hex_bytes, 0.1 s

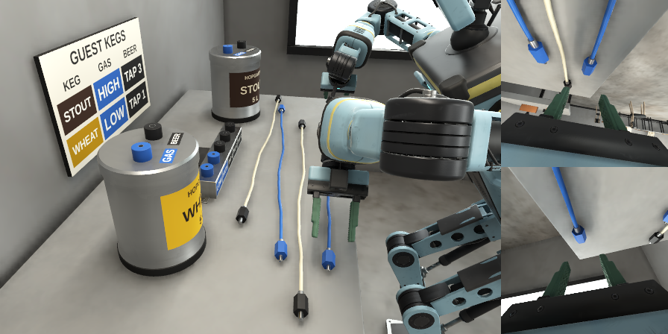R 304 466 1273, 13 71 69, -98 -1 19, 55. L 157 468 543, -13 71 -70, 98 -1 -19, 55. Base. Camera 546, 0 51 86, 100 -1 0

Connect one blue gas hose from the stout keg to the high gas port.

80A8048077FD7E3804AE180980080A800800800AD8800800800
